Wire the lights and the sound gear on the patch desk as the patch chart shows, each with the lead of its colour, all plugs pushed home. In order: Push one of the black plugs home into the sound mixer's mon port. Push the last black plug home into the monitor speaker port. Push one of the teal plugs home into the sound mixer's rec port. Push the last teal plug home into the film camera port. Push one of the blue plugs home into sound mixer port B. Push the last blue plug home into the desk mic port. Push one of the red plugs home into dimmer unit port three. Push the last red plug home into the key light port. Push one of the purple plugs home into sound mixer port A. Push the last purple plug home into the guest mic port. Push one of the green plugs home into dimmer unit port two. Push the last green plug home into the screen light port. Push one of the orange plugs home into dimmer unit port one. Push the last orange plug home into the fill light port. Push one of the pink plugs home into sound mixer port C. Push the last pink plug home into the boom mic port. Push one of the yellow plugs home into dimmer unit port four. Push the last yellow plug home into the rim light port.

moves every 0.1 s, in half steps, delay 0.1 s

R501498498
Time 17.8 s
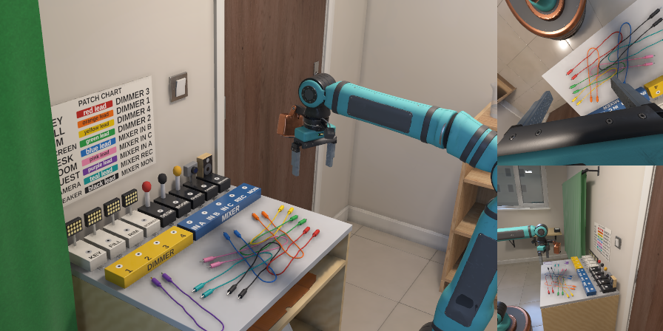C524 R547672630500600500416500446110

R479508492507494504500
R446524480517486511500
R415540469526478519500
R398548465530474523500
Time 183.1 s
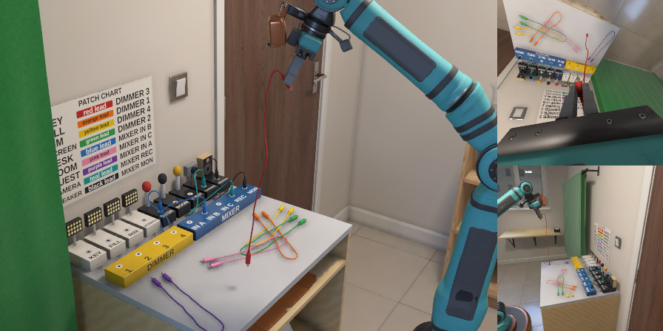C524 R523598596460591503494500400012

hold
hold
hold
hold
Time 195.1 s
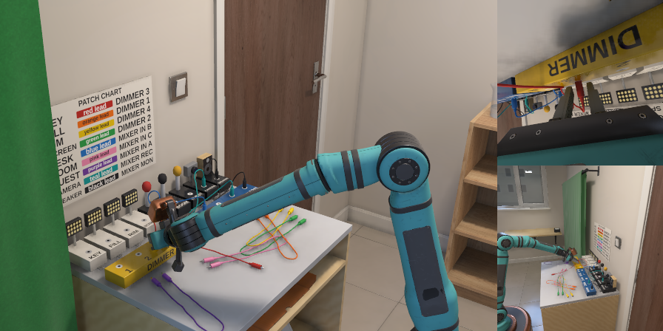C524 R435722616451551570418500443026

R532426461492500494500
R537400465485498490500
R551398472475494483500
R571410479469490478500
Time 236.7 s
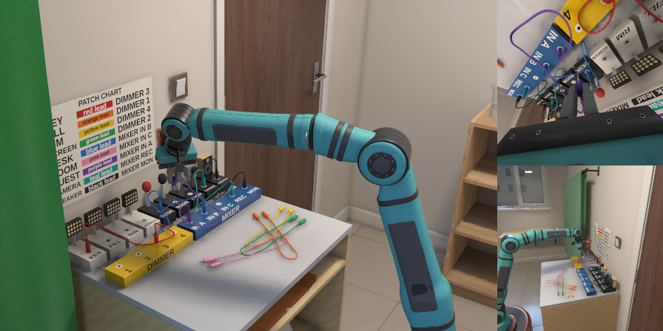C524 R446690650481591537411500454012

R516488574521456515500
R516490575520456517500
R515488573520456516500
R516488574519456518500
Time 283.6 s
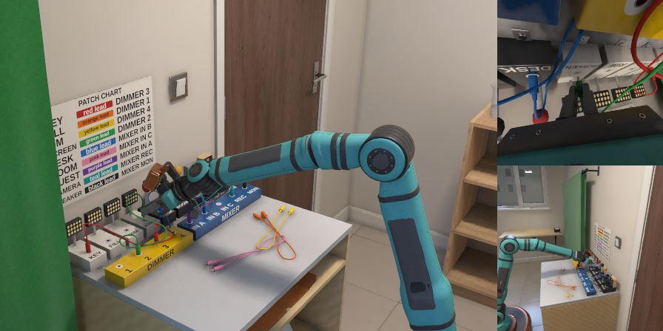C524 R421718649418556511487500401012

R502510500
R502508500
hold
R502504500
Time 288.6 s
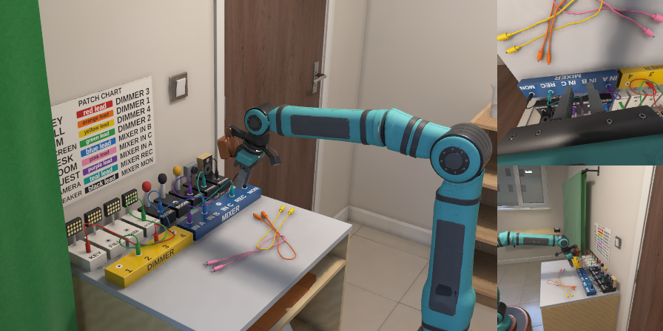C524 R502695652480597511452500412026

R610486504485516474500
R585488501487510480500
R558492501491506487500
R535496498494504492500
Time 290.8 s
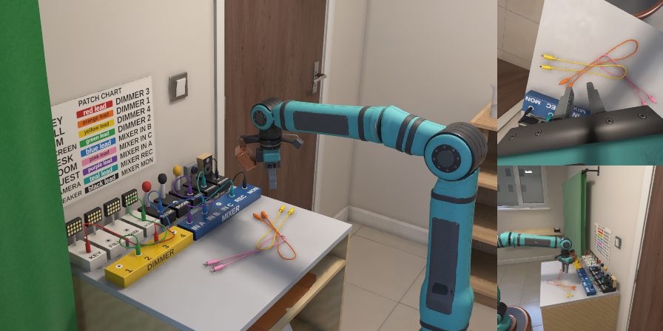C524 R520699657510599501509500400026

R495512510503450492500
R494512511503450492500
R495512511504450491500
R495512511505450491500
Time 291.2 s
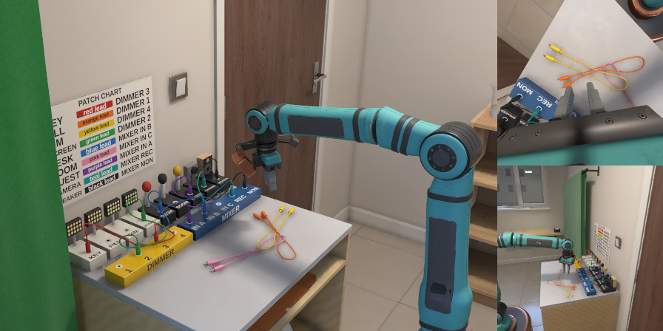C524 R519701659514599506536500407026

R494512510504450491500
R493512510504450491500
R494514510505450491500
R493514510507450493500
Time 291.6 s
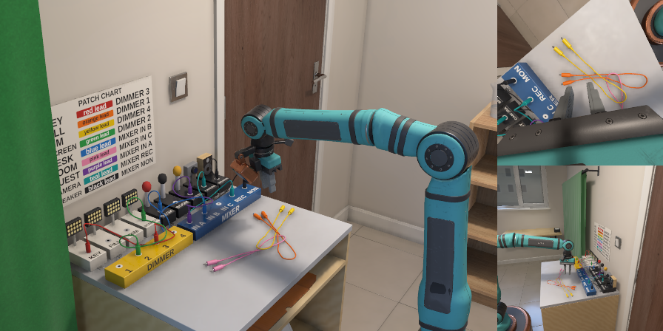C524 R517704661517598512560500420026

R494512511508450493500
R494512510508450494500
R491512511509450494500
R492512509509450495500
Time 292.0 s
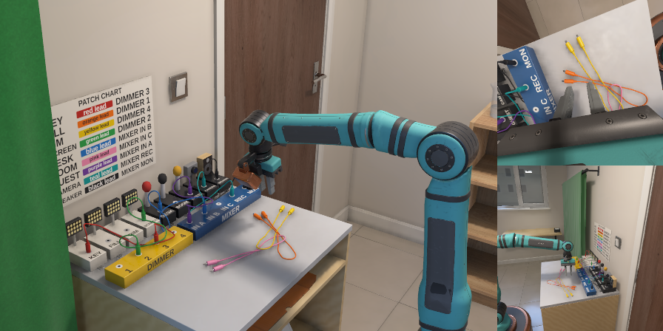C524 R516706663516597521580500440026

R493512510509450496500
R492512510508450497500
R491512509510450497500
R493512508510450498500
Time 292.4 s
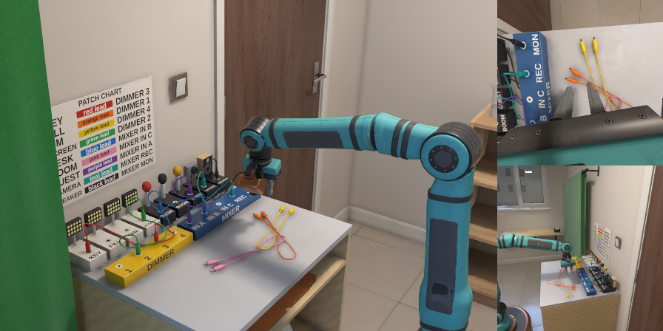C524 R515708664512595528592500462026

R493512509510450498500
R492510509510450499500
R492512510510450500500
R491512509510450500500
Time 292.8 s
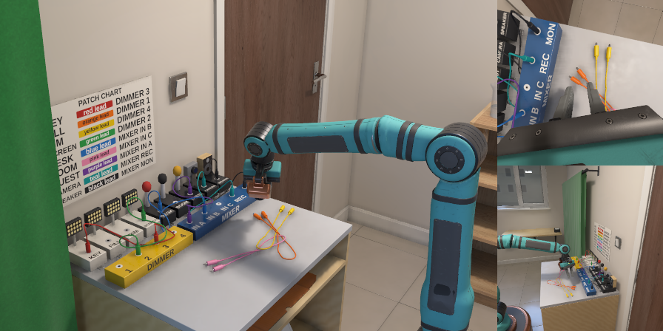C524 R513711666503593536600500492026

R493512509510450501500
R492512508510450502500
R494512508510450503500
R493514507510450503500
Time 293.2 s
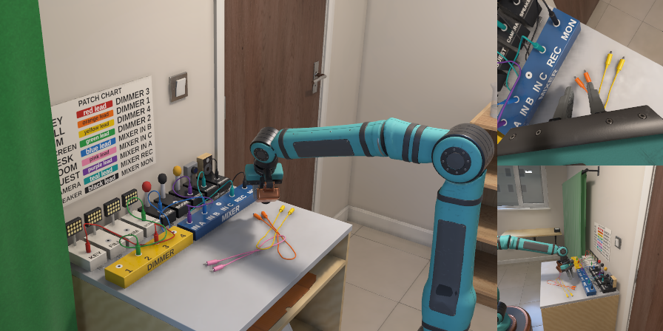C524 R511713667492591541598500520026

R492514509509450504500
R492518506511450505500
R494528506513456507500
R496538505514462508500
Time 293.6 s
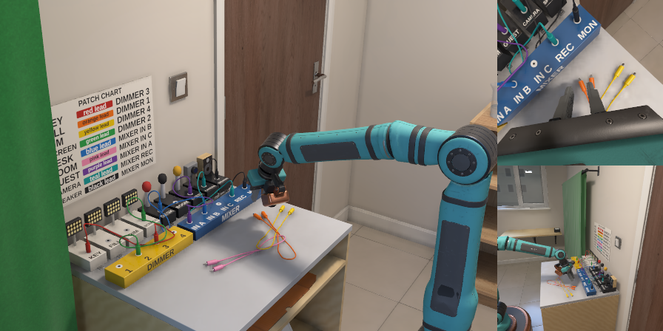C524 R510717669478588541589500546026

R496546503514474507500
R499546502512486507500
R500534500
R501520498
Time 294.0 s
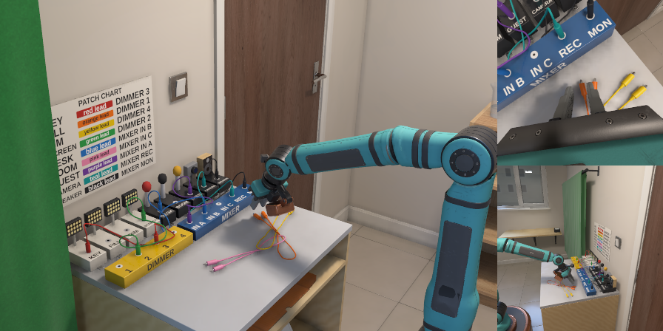C524 R509724669470584544583500556026

hold
R501500498502500501500
hold
hold
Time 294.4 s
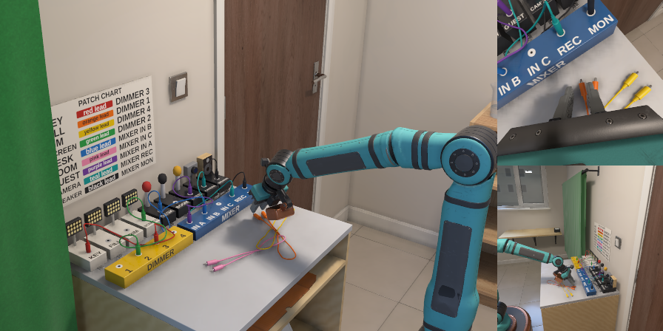C524 R509725669470584545583500556026

R503498499
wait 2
R503510499500496500494
R502522501500492500500
R502526501
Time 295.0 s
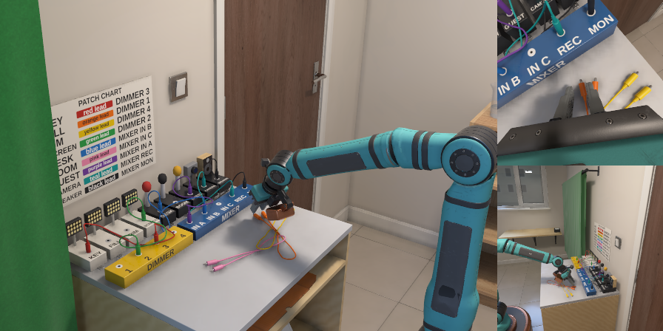C524 R509727669469584545582500557020

R500524500
R501520498
R502518497
R501516498
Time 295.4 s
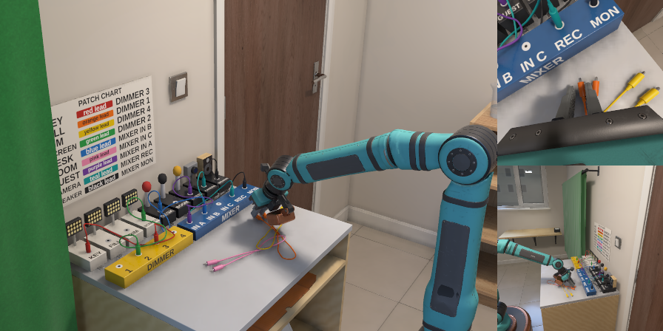C524 R509731669468584544581500559020

R501510498
R501506498
hold
hold
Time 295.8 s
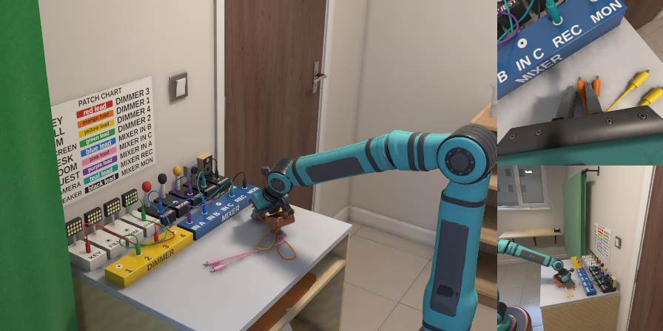C524 R509733669468584544581500559020

R503498500
hold
hold
hold
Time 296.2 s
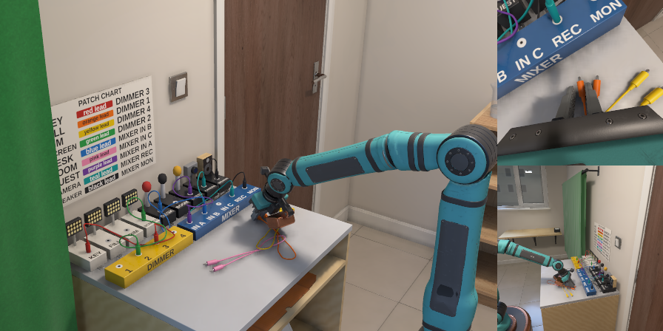C524 R509733669468584544581500559020

hold
R501498498500500500480
hold
hold
hold
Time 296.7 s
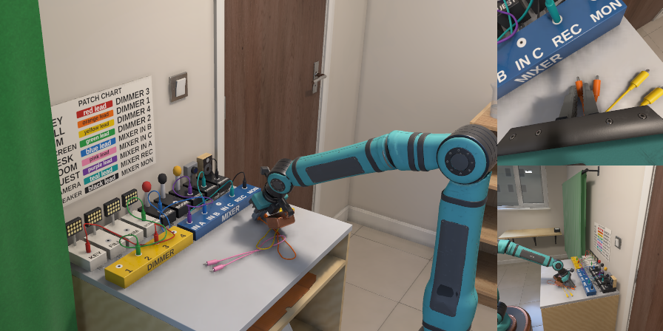C524 R509733669468584544581500559012

hold
hold
R503472500495500496500
R503444500489500492500
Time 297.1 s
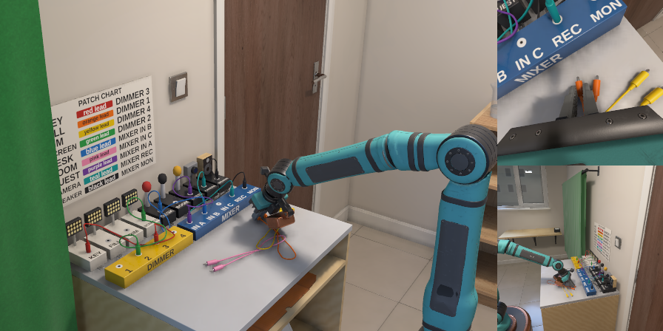C524 R509732669468584544581500559012

R505406494479506488500
R508382486475512484500
R513378475473524483500
R518388466473532484500
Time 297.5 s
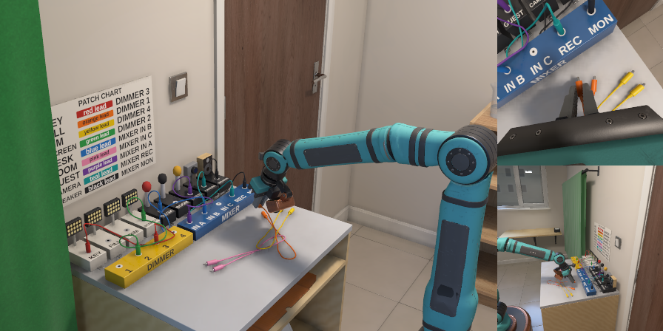C524 R510717668477591535584500554012

R524410459475540486500
R526426455478544490500
R529438452481548493500
R528442451481548494500
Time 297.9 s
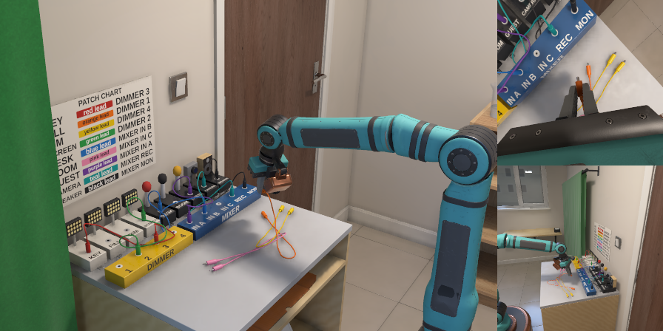C524 R514703661490596526594501534012

R528444451480548495500
R526444451480548497500
R527444451480548498500
R527444451480548497500
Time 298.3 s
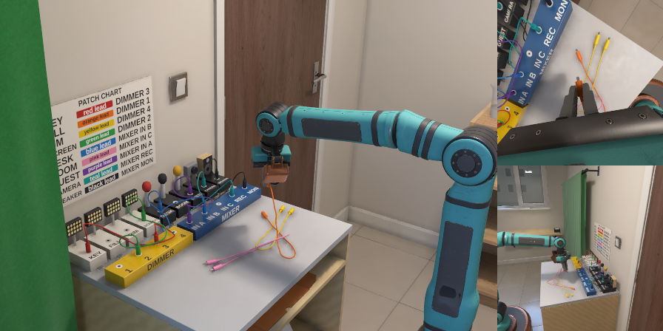C524 R518695653498598518600501508012

R528444450480548498500
R526444450480548502500
R527442450480548503500
R528442450480548504500
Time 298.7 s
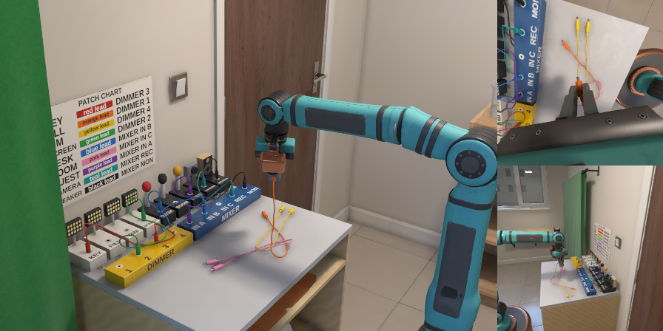C524 R521687646501600508599500484012

R529444450481548506500
R528444451483548507500
R526440453484548508500
R525434455483546507500
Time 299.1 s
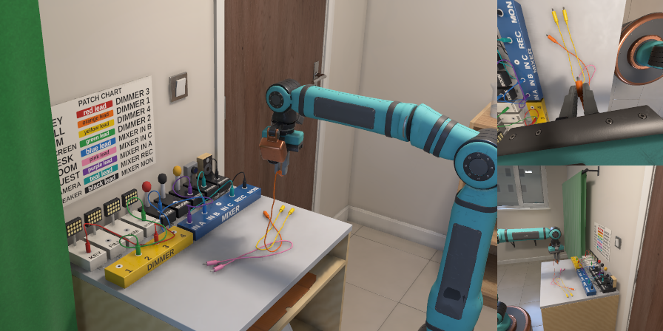C524 R525678639499600498591501458012

R521426461484546508500
R516416468484548509500
R513402477486548512500
R509392483489548511500
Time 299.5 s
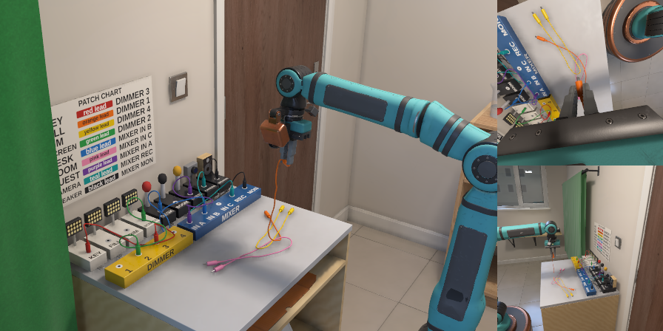C524 R528665632491599490575500433012

R508382491489548512500
R504376493492548511500
R503372497492548512500
R502372497493548512500
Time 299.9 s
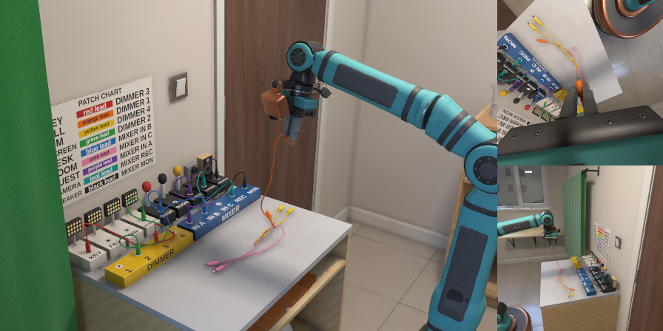C524 R529645631482598489554500416012

R502372497494550513500
R502372496494550515500
R502370496495550515500
R503372497496548516500
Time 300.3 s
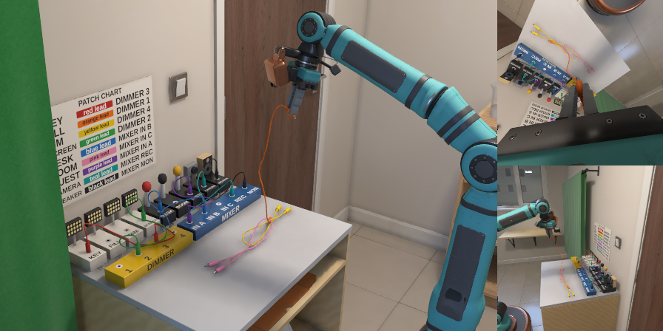C524 R529625631472596492529500404012

R501372496498548514500
R500374498499548514500
R500382498498544514500
R500396498499538512500
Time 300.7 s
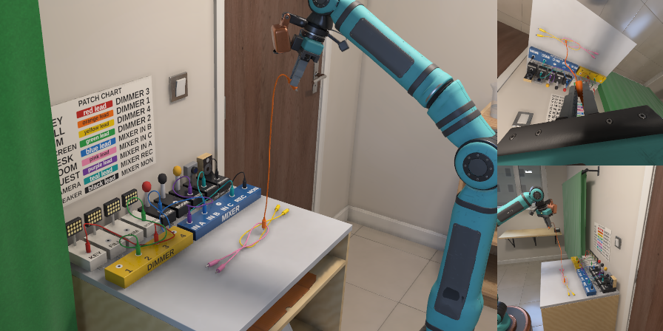C524 R529605631464593499502500400012

R502418498500530510500
R500440498502522508500
R500464498500514504500
hold
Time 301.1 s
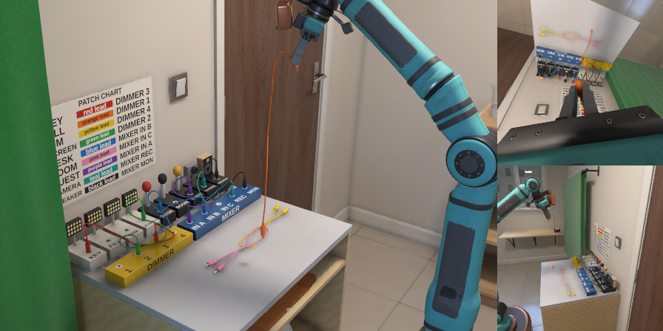C524 R529594631460591505488500401012

hold
hold
hold
hold
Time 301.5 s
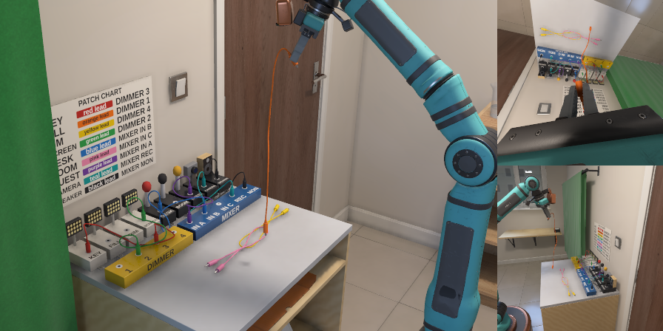C524 R529593630460591505487499401012

hold
hold
R504500497
hold
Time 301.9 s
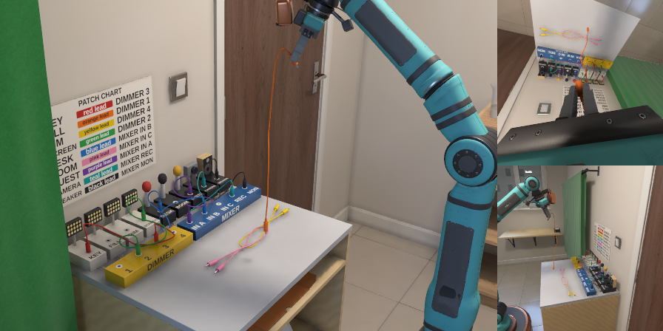C524 R529593630460591505487499401012

hold
hold
hold
hold
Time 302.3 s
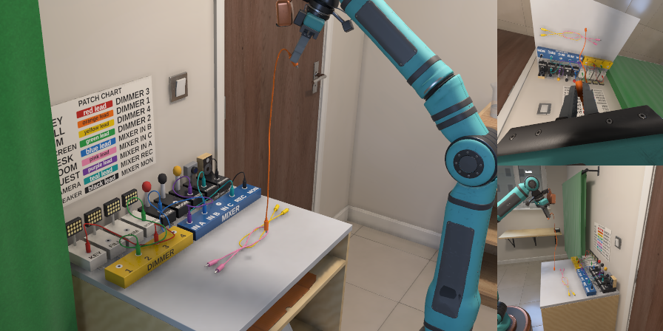C524 R529593630460591505487499401012

hold
hold
hold
hold
